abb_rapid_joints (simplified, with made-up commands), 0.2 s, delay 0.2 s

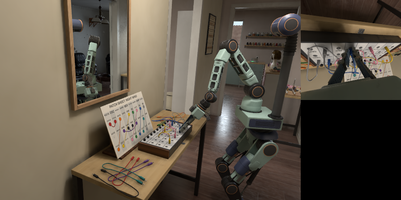R joints -6 33 23 130 -127 29 143, 514 173 881, 59 4 -80, -3 100 3, 11. Torso joints 361. Base. Camera 622 1502 1450, 8 -96 -28, -99 -9 3
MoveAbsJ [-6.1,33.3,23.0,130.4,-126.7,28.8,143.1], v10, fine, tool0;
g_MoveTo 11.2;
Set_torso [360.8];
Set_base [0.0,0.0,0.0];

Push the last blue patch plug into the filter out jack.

MoveAbsJ [-6.2,33.7,22.3,129.5,-125.2,26.7,141.4], v20, fine, tool0;
g_MoveTo 21.0;
Set_torso [359.8];
Set_base [0.0,0.2,0.0];
